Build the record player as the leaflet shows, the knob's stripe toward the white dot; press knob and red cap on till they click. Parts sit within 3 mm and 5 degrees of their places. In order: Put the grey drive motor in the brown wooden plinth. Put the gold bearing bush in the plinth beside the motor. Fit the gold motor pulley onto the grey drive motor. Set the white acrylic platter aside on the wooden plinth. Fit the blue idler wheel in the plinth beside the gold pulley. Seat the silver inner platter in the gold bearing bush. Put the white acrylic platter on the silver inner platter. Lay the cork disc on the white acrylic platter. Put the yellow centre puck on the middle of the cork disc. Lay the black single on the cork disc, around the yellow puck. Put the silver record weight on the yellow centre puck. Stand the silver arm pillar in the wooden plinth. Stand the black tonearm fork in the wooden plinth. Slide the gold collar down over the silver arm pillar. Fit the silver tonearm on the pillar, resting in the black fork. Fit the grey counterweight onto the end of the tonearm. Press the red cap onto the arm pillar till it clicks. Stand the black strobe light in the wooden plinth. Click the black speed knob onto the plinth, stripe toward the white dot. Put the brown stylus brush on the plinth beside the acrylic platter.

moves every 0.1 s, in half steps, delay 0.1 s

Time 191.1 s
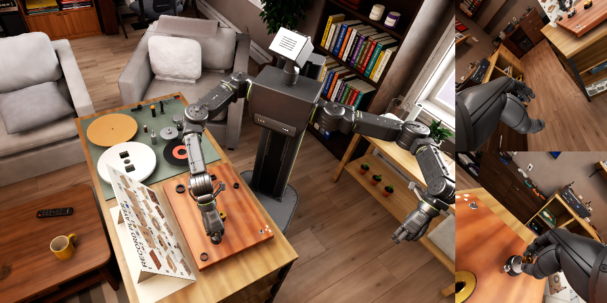C546 R505740381499600500548500412011t513526604i520549606m505551605r492536547l481536542e480687474 L661721376500600500573500568042t512488604i520433605m505433605r492466556l482467550e690685463

R500498503499500499500
R501500504
R501504507
R501508507500500497500
R501510507
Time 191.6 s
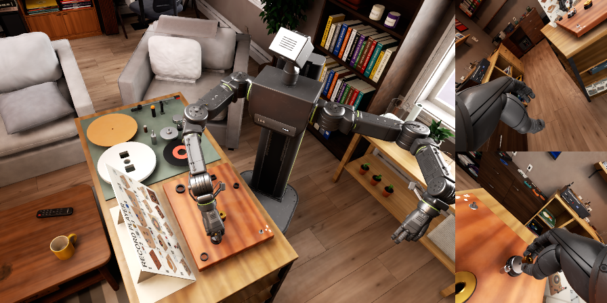C546 R506740381500600500548500412011t512526604i520549606m505551605r492536547l481536542e480688474 L661721376500600500573500568042t512488604i520433605m505433605r492466556l482467550e690685463

R500512506
R498514504
R500514503t503509498l501499501
R500514503
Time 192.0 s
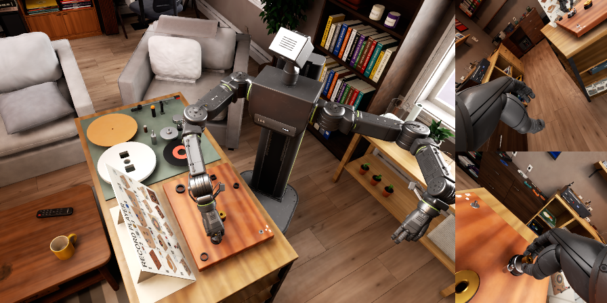C546 R506742382501600500548499412011t512526604i520549606m505551605r492536547l481536542e480689474 L661721376500600500573500568042t512488604i520433605m505433605r492466556l482467550e690685463

R500512503
hold
hold
hold
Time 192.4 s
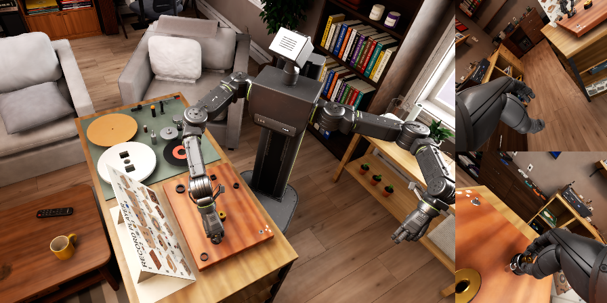C546 R506745382501600500548500412011t514526604i520549606m505551605r492536547l482535543e480690474 L660721376500600500573500568042t512488604i520433605m505433605r492466556l482467550e690685463

Rt501504499i499497499m500498500
Rt500499500i500499500m500499500
Ri500501500m500501500
Rt500499500i500502500m500502500
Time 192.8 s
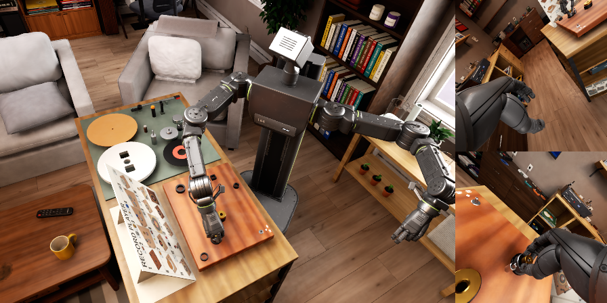C546 R506745382501600500548499412013t513524605i520549606m505551605r492536547l482535543e480690474 L661721376500600500573500568042t512488604i520433605m505433605r492466556l482467550e690685463

Rt500498500i500503500m500503500
Rt500497500i500504500m500503500
Rt500494500i500511500m500507500r500500501l500500501
Rt500497500i500512499r500498505l501498503
Ri500508499r500499504l500499504
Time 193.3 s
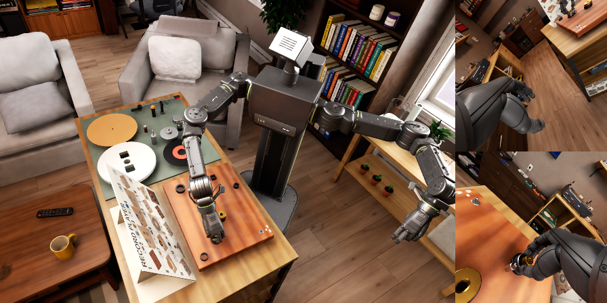C546 R506745382501600500548500412021t513521605i520554606m506555605r492536548l482535543e480690474 L661721376500600500573500568042t512488604i520433605m505433605r492466556l482467550e690685463

Ri500501500
R498486504i500498501r500500502l500500501
R498462504t499500500i500497500l500500501
R487440515r500500502l500500501
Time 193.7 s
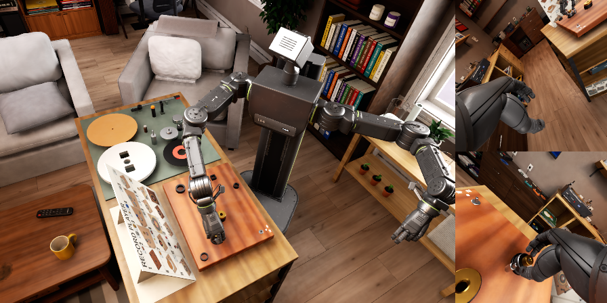C546 R506745382501600500548500412028t513520605i520561606m506559605r492535552l482533547e480690474 L661721376500600500573500568042t512488604i520433605m505433605r492466556l482467550e690685463

R466426534l500500501e463456528
R438436557t500495500i500505500m500505500r500500502l500500501e440456553
R415462579500500500500t500489500i500511500m500511500l500500501
R400488592t500484500i500516500m500515500
